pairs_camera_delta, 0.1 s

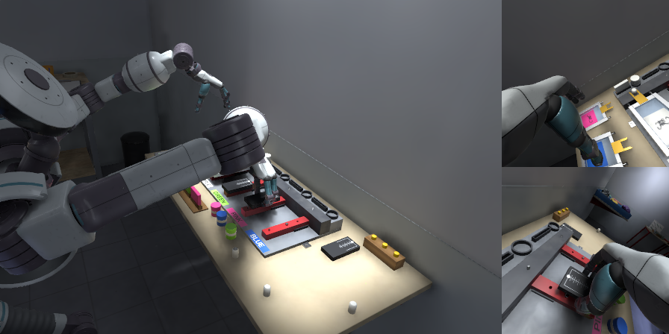R 43 102 1246, -3 88 47, 49 42 -76, 52, tips 21 21 153, 30 93 154, 5 94 154. L -169 -265 1553, -4 88 47, -86 21 -46, 119, tips 22 14 152, 30 -130 154, 6 -130 154. Base. Camera 1616, 4 -88 -46

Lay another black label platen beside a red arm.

R: position x=-16 y=+5 z=+19 rotation rx=+0.1 ry=-0.1 rz=+0.2 grip=-15 thumb thumb_x=+2 thumb_y=+23 thumb_z=-4 index index_x=+0 index_y=-16 index_z=-3 middle middle_x=+0 middle_y=-8 middle_z=-2 | L: position x=+0 y=+0 z=+0 | base forward=+0 left=+0 turn_left=+0.0
